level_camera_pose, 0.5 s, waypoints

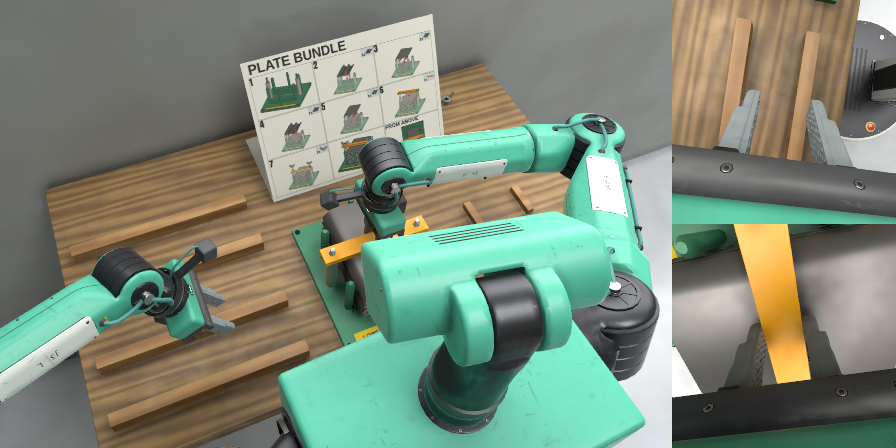R 99 976 624, 0 100 -1, -39 1 92, 32. L -159 918 440, 46 87 20, 39 0 -92, 41. Base. Camera 1100, 2 83 56, 100 -3 0
R525744406500600499461501592032 L460730360546587520539500408041 B500500500

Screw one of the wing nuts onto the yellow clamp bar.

R525743406500600499461501592044
